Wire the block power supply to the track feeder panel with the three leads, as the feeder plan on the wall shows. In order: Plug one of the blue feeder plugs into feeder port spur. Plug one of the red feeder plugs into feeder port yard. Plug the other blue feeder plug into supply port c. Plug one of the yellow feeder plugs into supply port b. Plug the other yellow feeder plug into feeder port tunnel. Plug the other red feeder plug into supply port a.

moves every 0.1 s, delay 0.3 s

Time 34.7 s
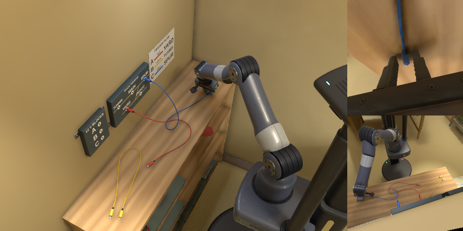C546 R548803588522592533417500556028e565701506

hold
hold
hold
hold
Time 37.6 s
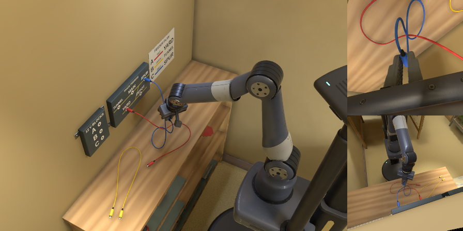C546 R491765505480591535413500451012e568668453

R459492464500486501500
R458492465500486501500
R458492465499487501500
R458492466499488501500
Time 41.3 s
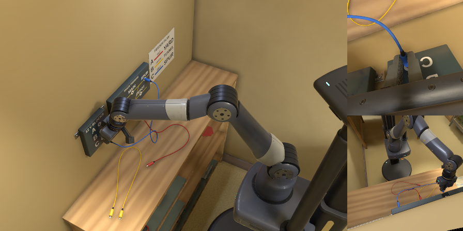C546 R434756469465592519451499413012e537686446

R492499505
R491500506
hold
R494500504
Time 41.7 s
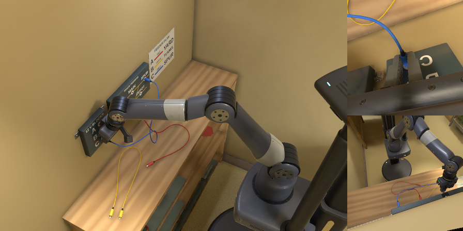C546 R433756469466592519451500413012e536687447

hold
hold
R498500502
R502500500
R503499499
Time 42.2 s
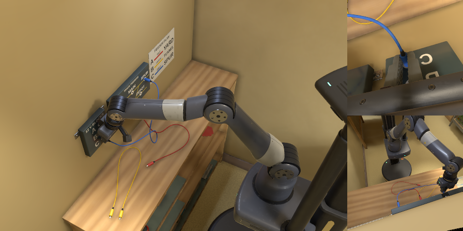C546 R432756470466592519451500413012e534689447

hold
R503499500
hold
hold
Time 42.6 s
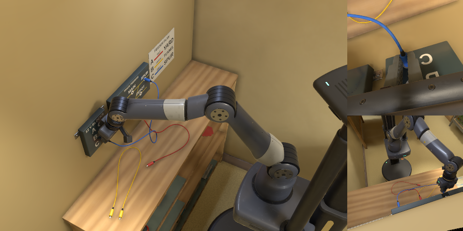C546 R432756470464591519451499413012e536687447

hold
R502499500500500499516
R501499500
hold
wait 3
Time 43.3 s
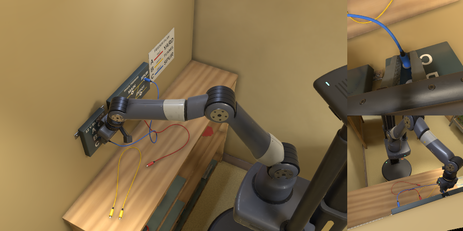C546 R432756469465591519452500413024e536687446

hold
R505492499
R508486497500499500500
R510486493500496501500
R513491489500491500500
R518493483500486500500
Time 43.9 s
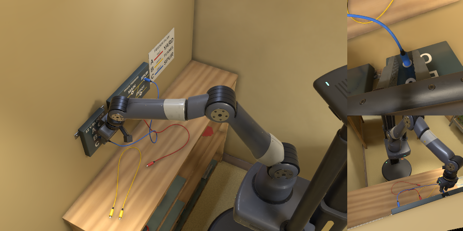C546 R433754469465592519452500412028e536687446

R522495478500483500500
R522498476500482500500
R520502475499482500500
R516507476499481500500
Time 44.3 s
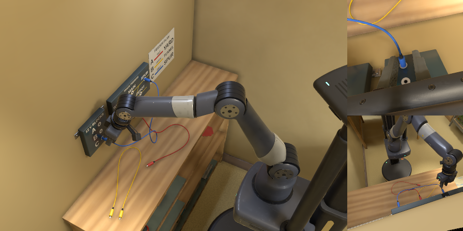C546 R439750463462591514466500406028e543681445

R513510477500481500500
R511514477500482500500
R509516478499482500500
R507518480499481500500
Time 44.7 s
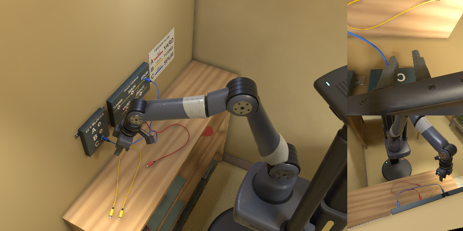C546 R447753452460592502494500400028e550675443

R505520482500481500500
R503521482500481500500
R502522483500481500500
R501523484500482500500
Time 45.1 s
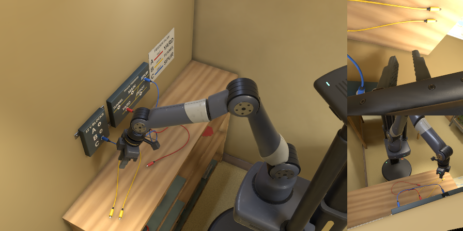C546 R449760442461592491523500403028e551675442

R500523485499482500500
R499523485499481501500
R499523486500481501500
R500522486500481500500
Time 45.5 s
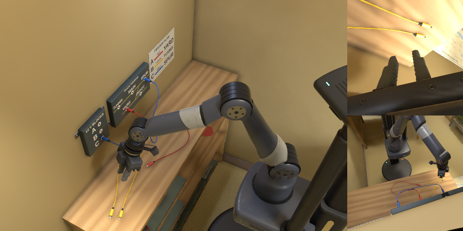C546 R450771434466592480549500413028e546678441

R500521487500482500500
R500521488500482500500
R501521487499482500500
R502521487499482501500
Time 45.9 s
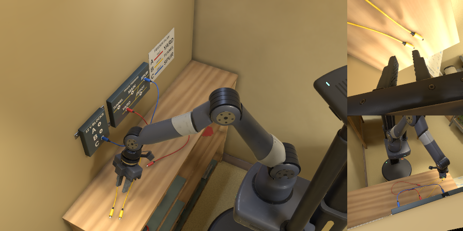C546 R449781428473592471572500431028e539684441

R502521487500483501500
R501520489500487500500
R501516492500491500500
R501509496500495500500
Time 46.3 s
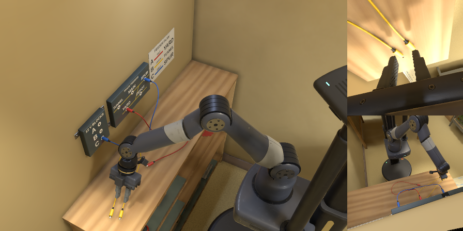C546 R448791422481592464588500453028e531691440

hold
hold
hold
R501505497
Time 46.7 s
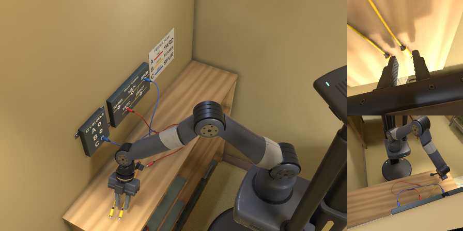C546 R448797419486592463593500464028e527696439

R500512493
R500513493
R500510495
R500508496
R500506497
